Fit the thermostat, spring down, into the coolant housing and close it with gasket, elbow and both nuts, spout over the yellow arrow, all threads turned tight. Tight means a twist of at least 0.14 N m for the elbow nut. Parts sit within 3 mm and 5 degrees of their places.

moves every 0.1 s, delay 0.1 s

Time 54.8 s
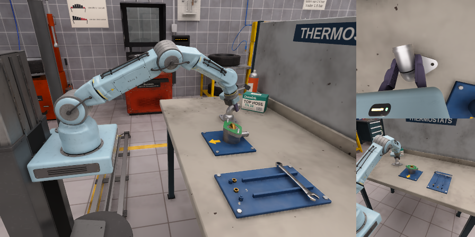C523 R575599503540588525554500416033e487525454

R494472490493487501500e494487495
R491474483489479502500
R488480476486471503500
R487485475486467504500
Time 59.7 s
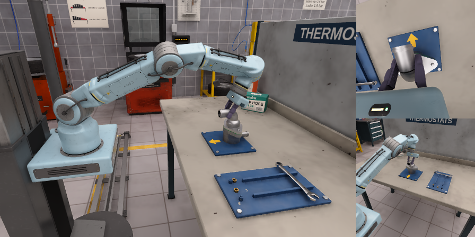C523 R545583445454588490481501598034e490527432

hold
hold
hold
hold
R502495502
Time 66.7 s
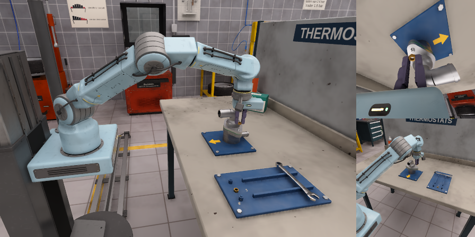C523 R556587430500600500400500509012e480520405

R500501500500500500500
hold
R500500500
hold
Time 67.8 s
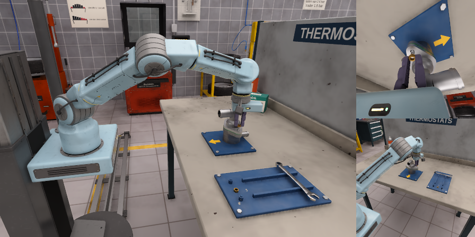C523 R556590430500600500400500509012e481521404

R500507500
R500506500
hold
R500501500500504500500
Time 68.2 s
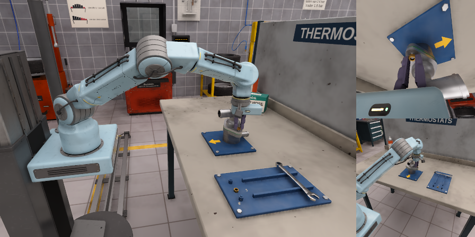C523 R556592430500600500400500509012e481521404

R501502501500521500500e500492513
R502502502500540500500
R502502502500549501500
R502502502500552501500
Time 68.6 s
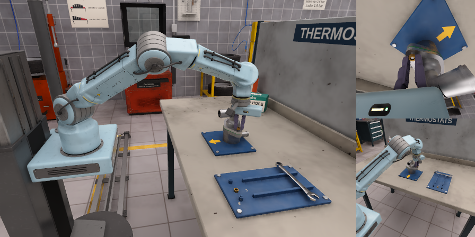C523 R556592431500600500417500556012e481518409

R503502501500553501500
R503502501500554501500
R503502500500553501500
R503502499500553501500
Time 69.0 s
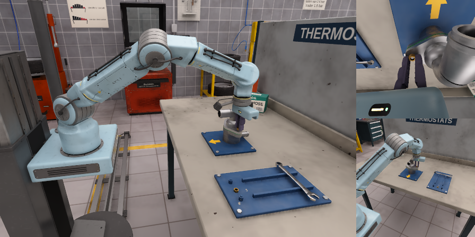C523 R557592431501600500483500599012e481517414

R503502499500553501500
R502502498500554501500
R502502498500554501500e502499507
R501502498500553501500
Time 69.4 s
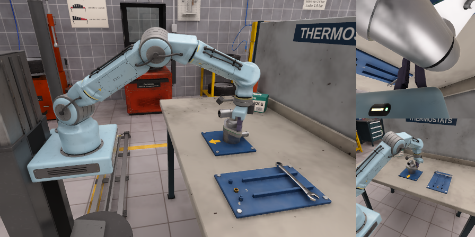C523 R559592430501600500560500580012e482515419

R501502498500553501500
R500502498500550501500
R500502498501545500500
R499502499501532500500
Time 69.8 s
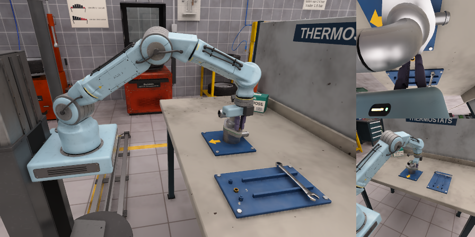C523 R559592429500600500598500519012e482514423

R499502499500519501500
R500502500500508501500
hold
hold
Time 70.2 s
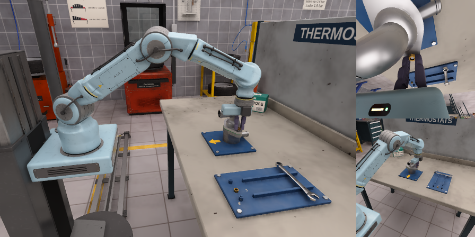C523 R559592429500600500600500502012e482514424

R500502501500500500510
R500502501500500500508
hold
hold
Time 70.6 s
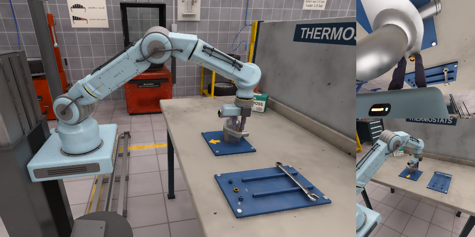C523 R559592429500600500600500502020e482514424

R500500500500495500500
R501499503500476500500
R502498506500456500500e501505490
R500498506500447500500
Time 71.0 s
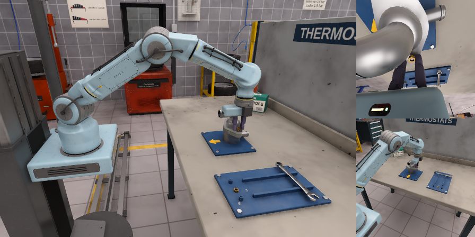C523 R559592431500600500593500536020e482515422

R498499503500447500500
R497499503500447500500
R497500502500447500500
R496501502500447499500
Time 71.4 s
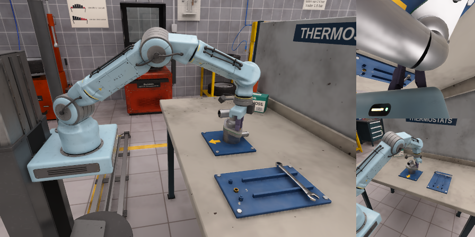C523 R558592432500600500538500593020e482516418

R495500501500446499500e497501486
R496499500500447500500
R496500498500447500500
R496500499500449500500
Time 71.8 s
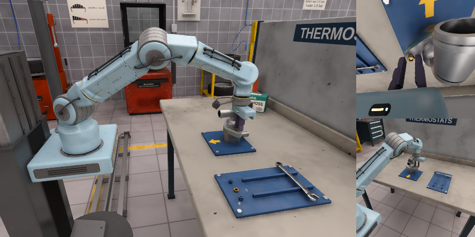C523 R556592432500600500459500591020e481516413

R496500497500450500500
R497501497500449500500e499504486
R498500496500450499500
R499500496501451499500e499507486
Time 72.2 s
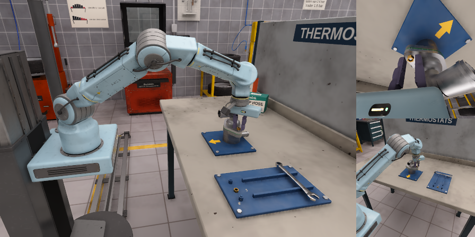C523 R555592430500600500407500537020e480517408

R499500496500451500500e500508488
R500500495500451500500e501507490
R501499496500451500500
R502500496500451500500
